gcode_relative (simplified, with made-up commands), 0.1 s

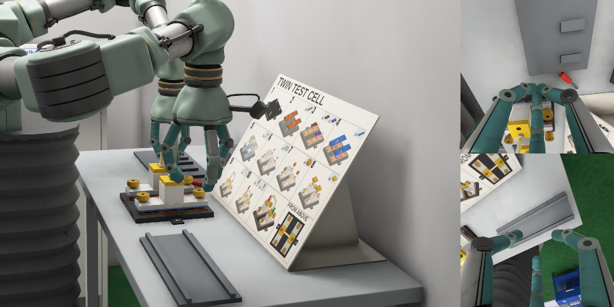R 361 -410 171, 1 0 -100, -86 -52 0, 55, tips 0 -36 146, 31 18 147, -31 17 147. L 432 45 65, 0 0 -100, 92 40 0, 0, tips 0 8 147, 7 -4 147, -5 -3 147. Base. Camera 10 -1537 535, 32 91 -27, 95 -32 4

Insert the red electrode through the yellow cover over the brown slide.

T1 G91 G1 X0.0 Y0.0 Z0.0 A0.0 B0.0 C0.0 S55.2
T2 G91 G1 X4.6 Y-1.9 Z-2.0 A0.1 B0.1 C1.5 S0.0
